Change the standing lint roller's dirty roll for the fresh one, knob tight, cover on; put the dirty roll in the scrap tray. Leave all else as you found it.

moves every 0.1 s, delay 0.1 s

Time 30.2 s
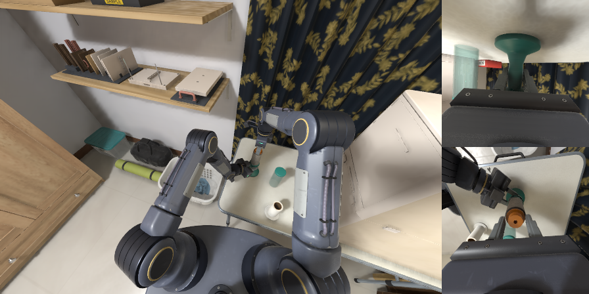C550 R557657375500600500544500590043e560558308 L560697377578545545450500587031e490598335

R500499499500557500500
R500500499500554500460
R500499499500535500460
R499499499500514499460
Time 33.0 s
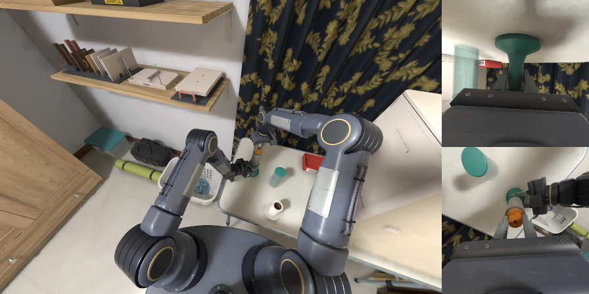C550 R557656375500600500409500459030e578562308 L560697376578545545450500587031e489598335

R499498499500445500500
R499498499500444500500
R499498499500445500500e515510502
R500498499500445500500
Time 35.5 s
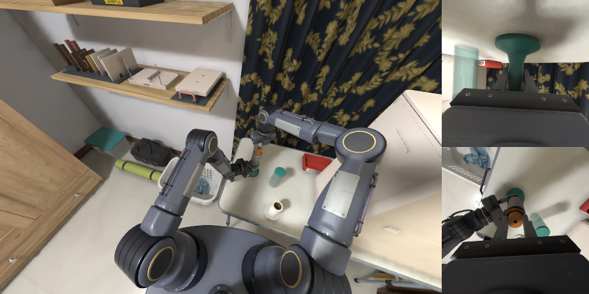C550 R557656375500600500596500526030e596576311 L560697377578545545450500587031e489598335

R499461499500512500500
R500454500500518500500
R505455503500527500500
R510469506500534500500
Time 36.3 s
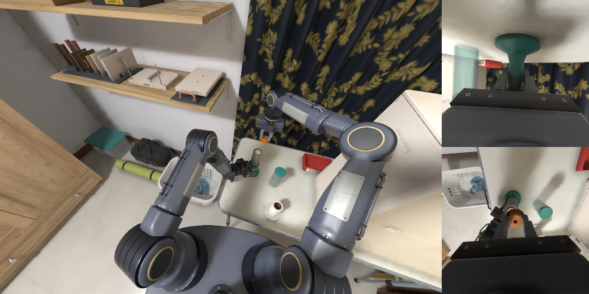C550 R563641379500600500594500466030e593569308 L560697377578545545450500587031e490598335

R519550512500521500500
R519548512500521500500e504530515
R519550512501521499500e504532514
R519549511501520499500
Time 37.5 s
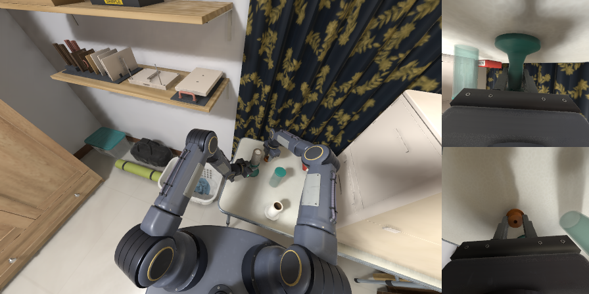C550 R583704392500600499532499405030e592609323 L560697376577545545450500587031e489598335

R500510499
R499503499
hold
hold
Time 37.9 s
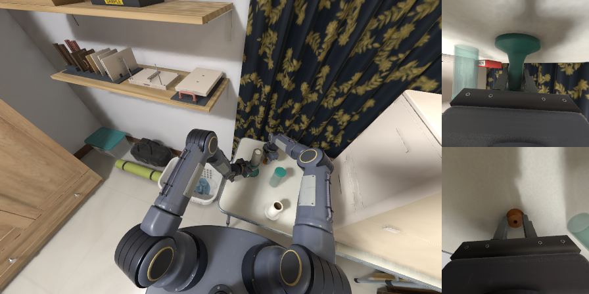C550 R584709393499600499530500405030e591613324 L560697377577545545450500587031e490598335

R499501499501500499524
hold
hold
R499502499500499500500
hold
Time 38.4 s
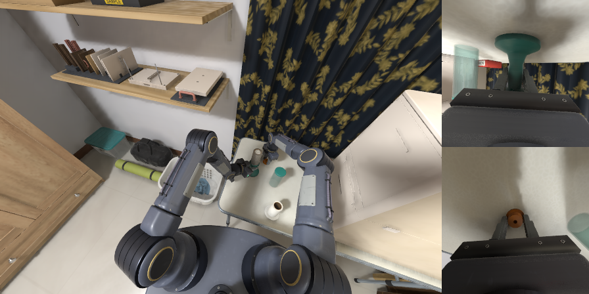C550 R583710392500600500530500405041e591613324 L560697377577545545450500587031e489598335

hold
R499490499500500500520
R499477499
R498462498501508501500
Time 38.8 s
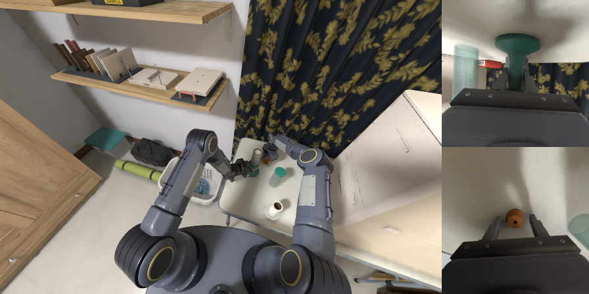C550 R583709392500600500530500405068e591612324 L560697376577545545450500587031e489598335

R496452496502520504500
R495444495504529505500
R495442494504532506500e513456482
R494443494503532506500e509459481
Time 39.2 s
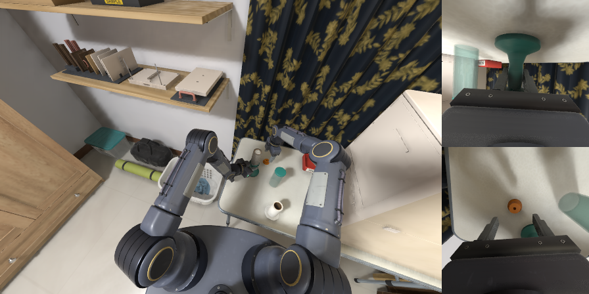C550 R582690391496600504506504400074e595596320 L560697377578545545450500587031e489598335

R495442495503533506500e505459480
R494443495504533506500e501459479
R494443494504534506500e498460477
R489448490504536506500e494460475
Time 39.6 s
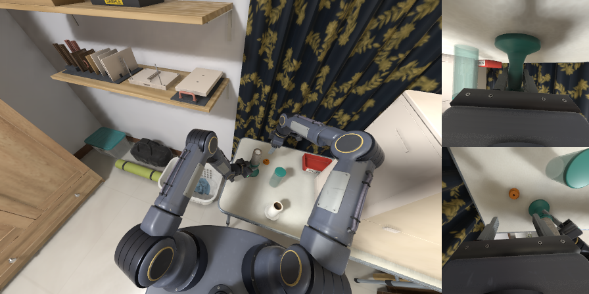C550 R580666389491599513459508409074e598577311 L560697377578545545450500587031e489598335

R482456486506540507500
R477471483508543506500
R475485482510544505500
R473496481510542504500
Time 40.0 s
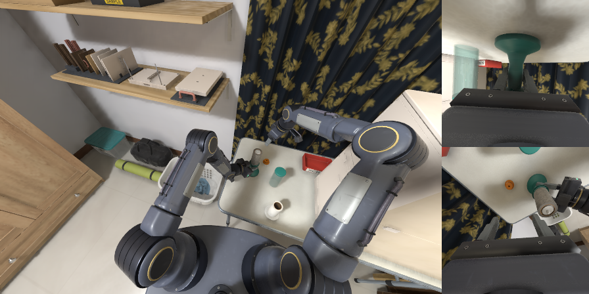C550 R574648384494596526416509447074e593559299 L560697377578545545450500587031e489598336

R474503480510539504500
R473507479510537504500
R472509478510537504500
R473509479509537504500
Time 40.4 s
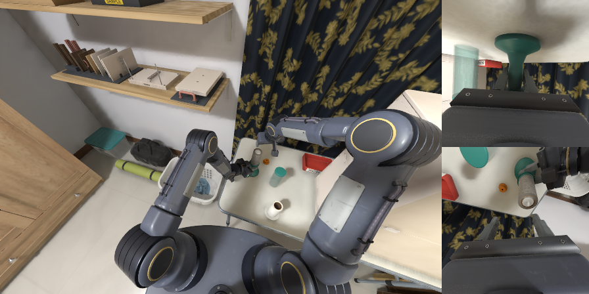C550 R563648376508591540400508503074e577547293 L560697377578545545450500587031e489598336

R479513485508532503500
R490523497506522502500
R501533509503511501500
R507537516
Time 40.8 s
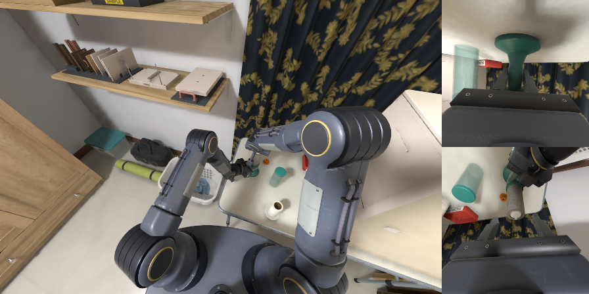C550 R555655371523587544411501545074e554546294 L560697377578545545450500587031e490598336

R509534516
R508528513e497522524
R505518509500500500470e499515516
Re500508508
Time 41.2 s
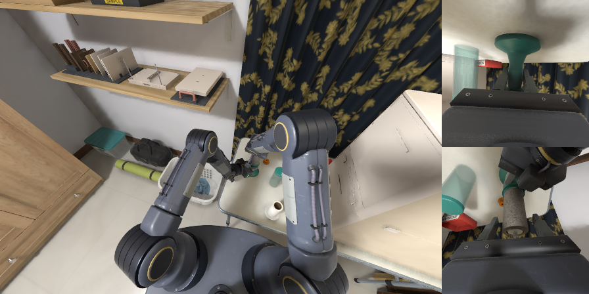C550 R558669377524587544412500548074e548555305 L560697377578545545450500587031e490598335

R500502500
R500499499
R500499499
hold
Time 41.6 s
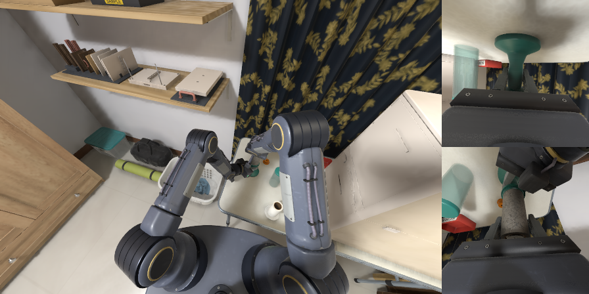C550 R559672378524587543413500548049e548557307 L560697377578545545450500587031e490598335

hold
hold
R499486499
R499472499
R499457499
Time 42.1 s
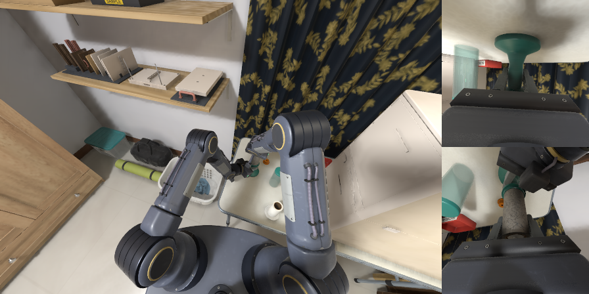C550 R559670378524587543413500548047e549556306 L560697377578545545450500587031e490598335

R499447500
R499443500
R502443500
R515457501501504500500
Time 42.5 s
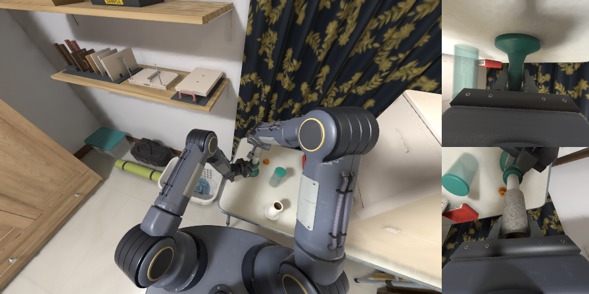C550 R559650378524587543412500548047e558547296 L560697377578545545450500587031e489598336

R531477502500507500500
R544499504500510500500
R551514505500512500500
R552522505500512500500e514514518
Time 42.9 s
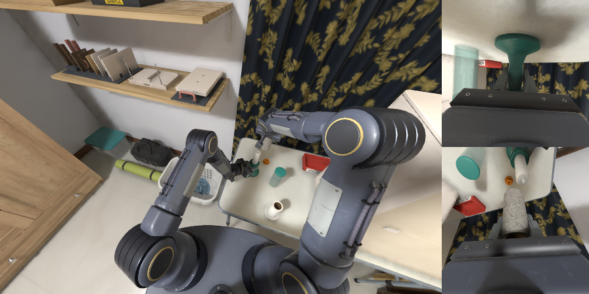C550 R570639380528587541417500556047e565544291 L560697377578545545450499587031e490598336

R553524504500512500500
R553524504501512500500
R552523504501512500500
R553523505500512500500
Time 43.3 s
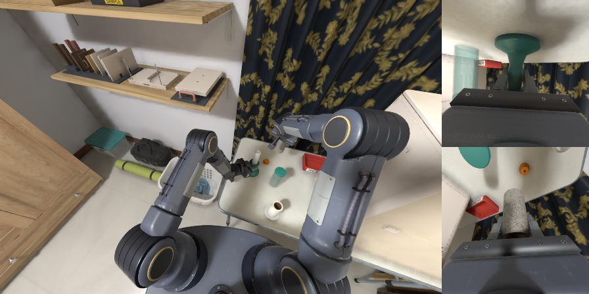C550 R592649382535587536428500570047e571550299 L560697377578545545450499587031e489598335

R553522505500512499500
R552522504500512499500
R552522504501512500500
R551522504501512500500
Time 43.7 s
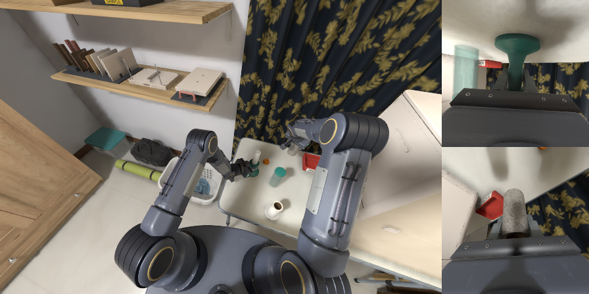C550 R615659384541587529442500581047e577560307 L560697376577545545450499587031e489598335

R552523504500512500500
R551523504500512500500
R552523504500512499500
R550522504500511499500
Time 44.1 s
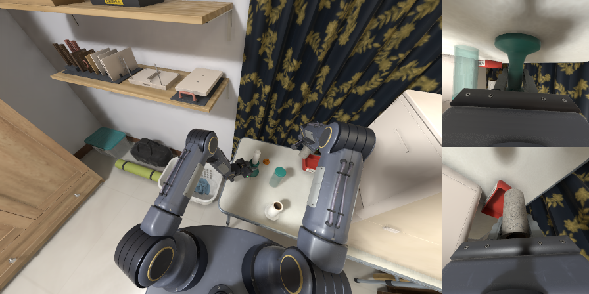C550 R637669387545587521457500591047e587574314 L560697376577545545450499587031e489598335

R546519504501511500500
R537515502501509500500
R523509502501505499500
R510503501500502499500
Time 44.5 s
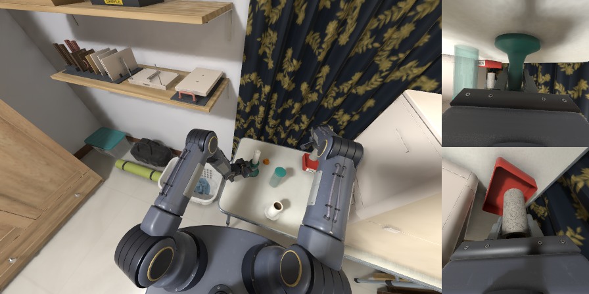C550 R657678388548587514472500596047e596591318 L559697376577545545450499587031e489598335

hold
hold
R499498500
hold
hold
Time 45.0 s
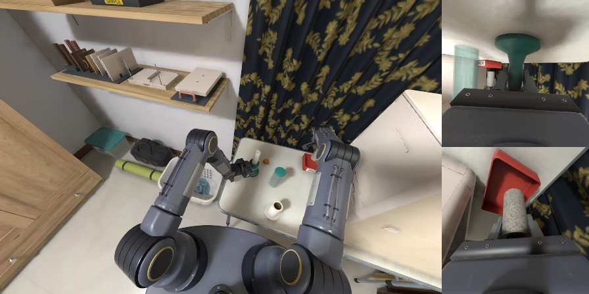C550 R660680389548587513474500597047e597595318 L560697376577545545450499587031e489598335

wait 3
R499498500
R499497500
hold
hold
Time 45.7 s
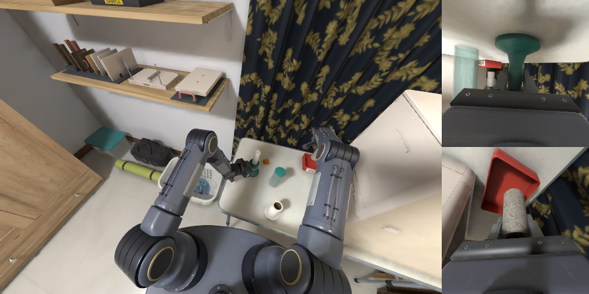C550 R660679389548587513474500597047e597595319 L560697376577545545450499587031e489598335

hold
R499511499
R499523499
R499532499
R499533499
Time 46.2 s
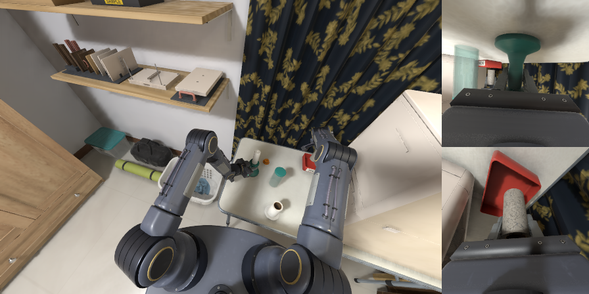C550 R660684389548587513474500596047e597599319 L560697376577545545450499587031e489598335

R499528499
R499519499
R499509499
hold
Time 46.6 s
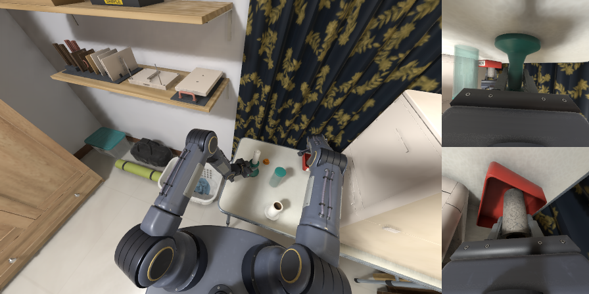C550 R660696389548587513474500597047e598608321 L560697376577545545450499587031e489598335

hold
R499500499500500500527
hold
hold
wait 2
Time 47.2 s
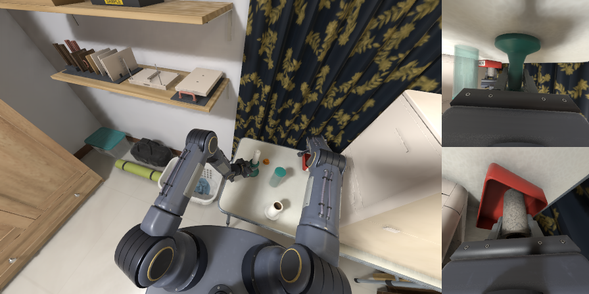C550 R660697389548586513474500597051e598609321 L560697377577545545450499587031e489598335

R499499499
hold
hold
R498496499
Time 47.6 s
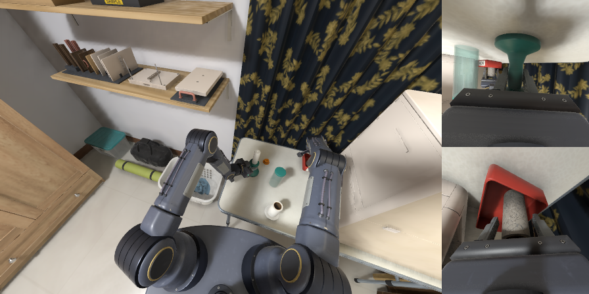C550 R660697389548587513474500597074e598609321 L560697376577545545450499587031e489598335

R494487498
R488475496
R481463494e492457496
R475458491
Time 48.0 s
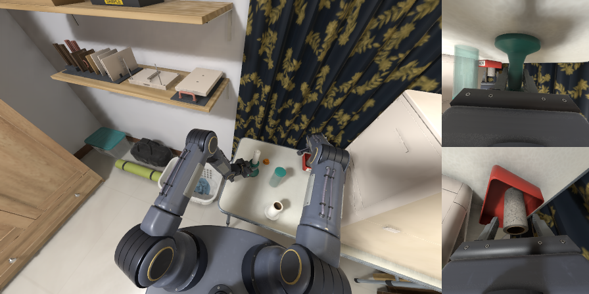C550 R656691388549586513474500597074e596602321 L560697376577545545450499587031e489598335

R466461487499498502500
R458467482498495504500
R455475477496494505500
R455479472496493506500
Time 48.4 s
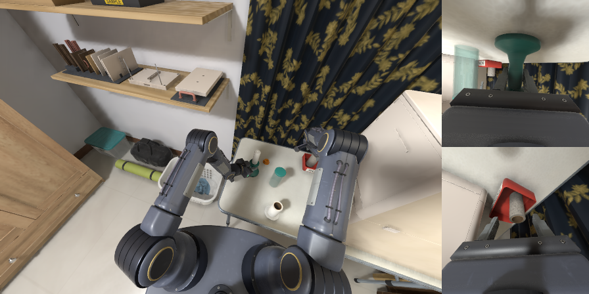C550 R642676382545588514469501595074e590581316 L560697377578545545450499587031e489598336

R457484466496492507500
R461489461495491507500
R463493458495491507500
R463494455495490507500
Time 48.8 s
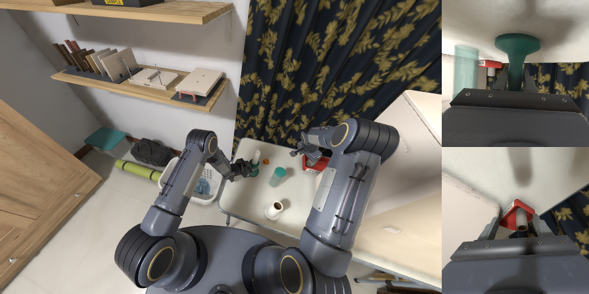C550 R625670368535593513458503591074e586563307 L560697377578545545450499587031e489598336

R464494454495490507500
R464494454495490508500
R465495456495491508500
R465497455494491508500
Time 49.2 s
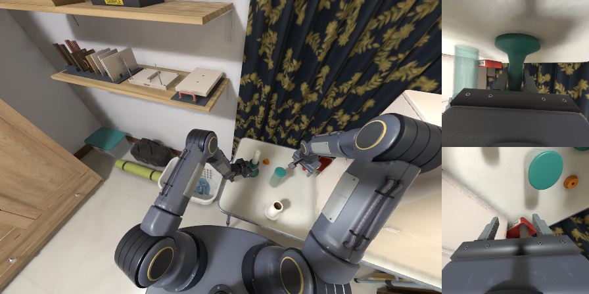C550 R610667349523597511445503583074e586551294 L560697377578545545450499587031e489598336

R464501455495491507500
R463505456495491507500e504491480
R462509458495491507500
R463512459495492507500
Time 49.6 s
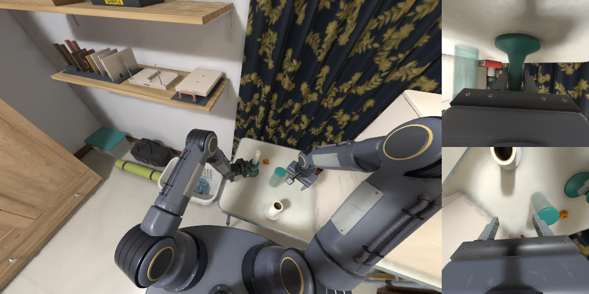C550 R594668331512599507434503575074e587545284 L560697377578545545450499587031e489598336

R463515460496492506500
R464517461496492506500
R469514467496493505500
R477510476497495504500
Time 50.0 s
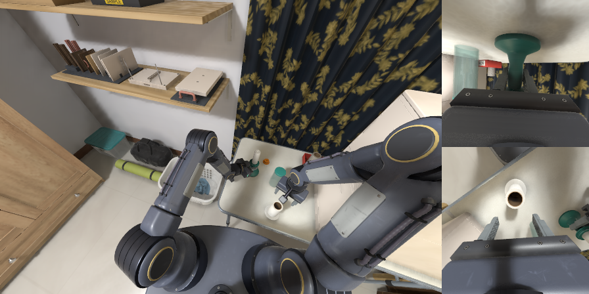C550 R579675314503600502426501567074e586544283 L560697377578545545450499587031e489598336

R488505488
R496502495
R499500499500500501500
hold
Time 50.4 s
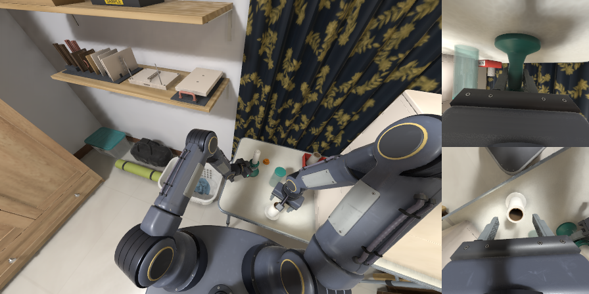C550 R575677310501600500423500564074e585544284 L560697377578545545450499587031e489598336

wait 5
R500500499
hold
R500500499
hold
hold
R499509500
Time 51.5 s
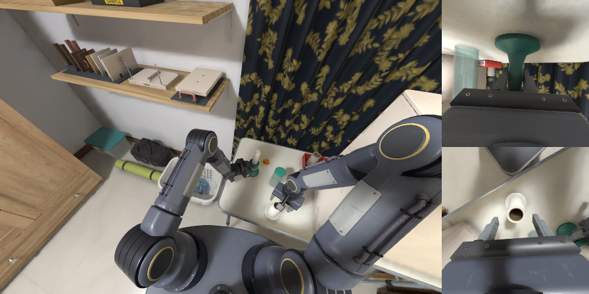C550 R575677310500600500423500564074e585545284 L560697377578545545450499587031e489598336

R499520500
R500528501
R500530501
R500526500
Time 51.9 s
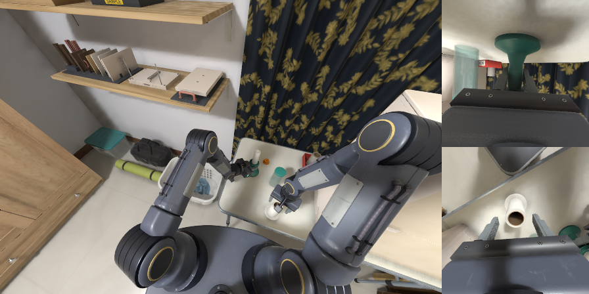C550 R575684310500600500423500564074e583550294 L560697377577545545450499587031e489598336

R499519499
R500510499
hold
hold
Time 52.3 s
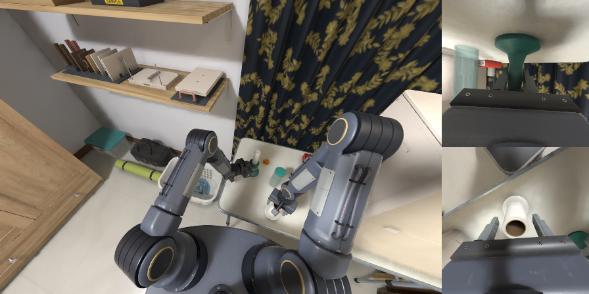C550 R575693310500600500423500564074e578556303 L560697377577545545450499587031e490598335

R499499500500500500471
hold
hold
hold
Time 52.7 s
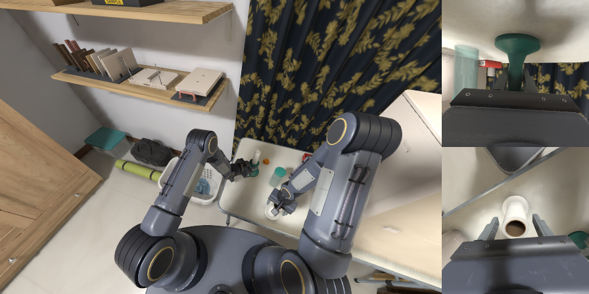C550 R575693310500600500423500564074e579556304 L560697377577545545450499587031e489598336

hold
hold
hold
hold
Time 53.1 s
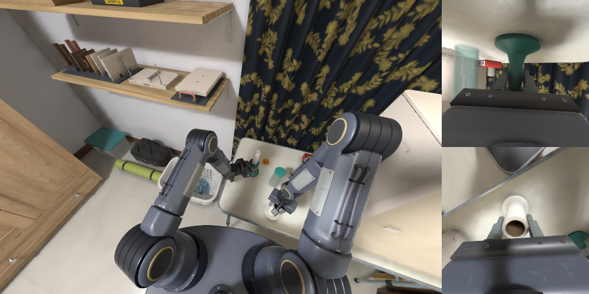C550 R575693310500600500423500564047e579556304 L560697377577545545450499587031e489598336

R500497499
R500486499500500500496
R499472501500499500500
R496461511500496500500
R493458522500492500500
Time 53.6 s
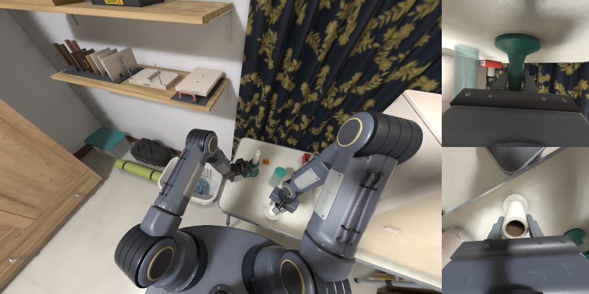C550 R575687310500600500423500564047e582552297 L560697377577545545450499587031e489598336

R490460533500491500500
R488464541500491500500
R487466543500491500500
R486466544500491500500
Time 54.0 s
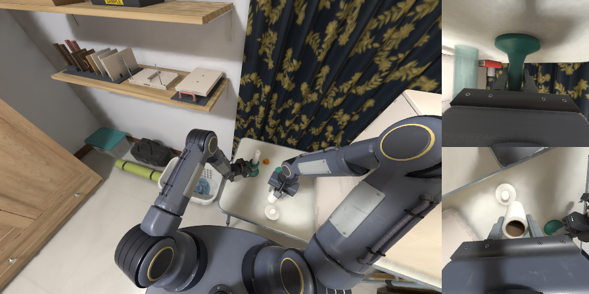C550 R572671323500600500416500554047e586545285 L560697377577545545450499587031e489598336

R487467543501492500500e500503506
R487467543501492500500
R488467543500491500500
R487466543500491500500
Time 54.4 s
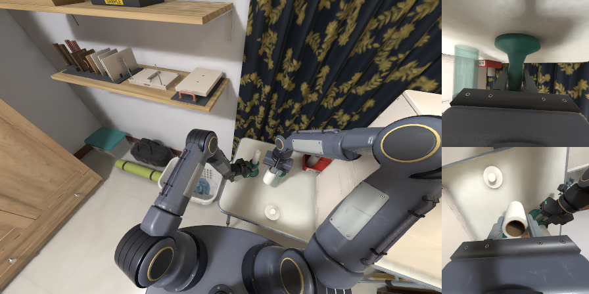C550 R566657342500600500410500543047e586546286 L560697377577545545450499587031e489598336

R487467543501491500500
R486466544501491500500
R487466544500491500500
R488470542500491500500
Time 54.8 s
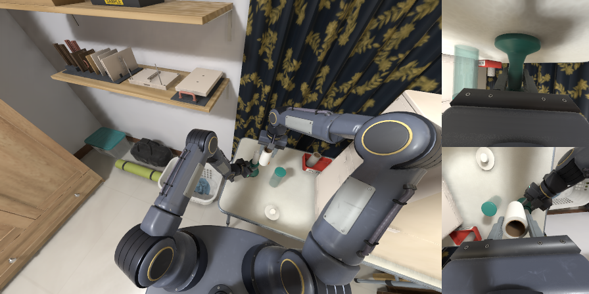C550 R561643361500600500405500531047e583549293 L560697377577545545450499587031e489598336

R491490531501492500500
R493508520501493500500
R497512509501495500500
hold
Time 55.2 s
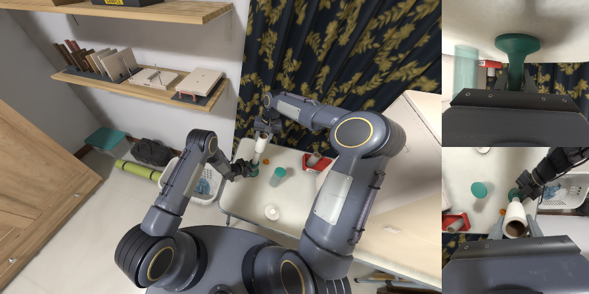C550 R557638374500600500402500519047e579556302 L560697376577545545450499587031e490598335

hold
hold
hold
R500507498
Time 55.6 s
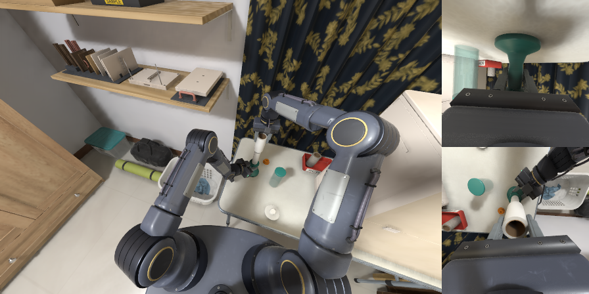C550 R557639375499600500401499517047e579556303 L560697377577545545450499587031e490598335

R500516498
R500522498
R500524499
R499531499
